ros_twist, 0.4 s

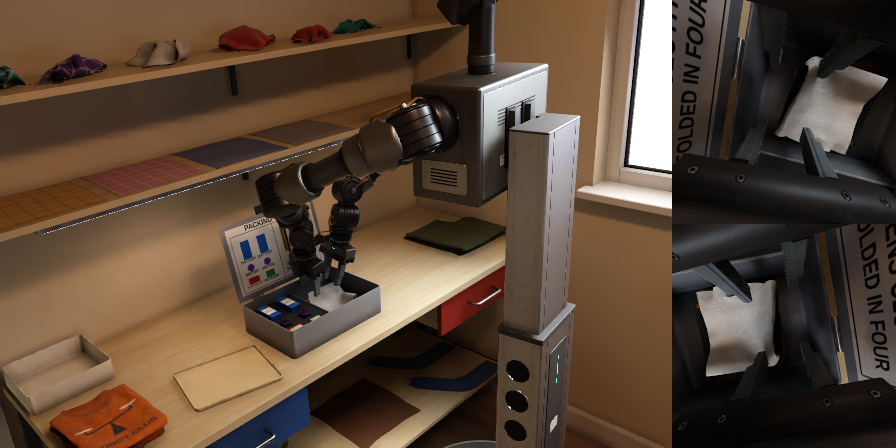R 530 51 860, 16 21 -96, 98 -12 14, 44. L 540 137 860, 11 -20 -97, -98 12 -14, 44. Base. Camera -684 1385 1746, 62 -70 -36, -77 -64 -7

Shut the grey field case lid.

right_twist: {linear: {x: -0.027, y: 0.002, z: 0.101}, angular: {x: 0.00, y: 0.00, z: 0.00}}
right_gripper: {position: 0.044}
left_twist: {linear: {x: -0.027, y: 0.005, z: 0.101}, angular: {x: 0.00, y: 0.00, z: 0.00}}
left_gripper: {position: 0.044}
cmd_vel: {linear: {x: 0.000, y: 0.000}, angular: {z: 0.000}}
